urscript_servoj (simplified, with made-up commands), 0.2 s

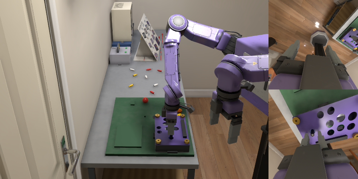R joints 115 34 39 115 -68 -58 112, 424 -161 105, 0 0 -100, -46 -89 0, 32. L joints 162 41 30 111 -17 -93 65, 439 242 392, 0 0 -100, 0 -100 0, 94. Torso joints 825. Base. Camera 939 897 982, -27 -83 -49, -95 32 -2
right: servoj([2.0126, 0.5864, 0.6853, 2.0124, -1.1897, -1.0114, 1.9635])
right: rq_move(169)
left: servoj([2.8358, 0.7219, 0.5278, 1.9451, -0.3052, -1.6266, 1.1384])
left: rq_move(0)
set_torso([0.825])
set_base([0.000, 0.000, 0.0000])

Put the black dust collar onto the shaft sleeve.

right: servoj([2.1070, 0.7558, 0.6295, 2.0845, -1.1792, -1.0742, 1.8476])
left: servoj([2.8363, 0.7188, 0.5297, 1.9451, -0.3032, -1.6268, 1.1404])
set_base([0.000, 0.000, 0.0001])
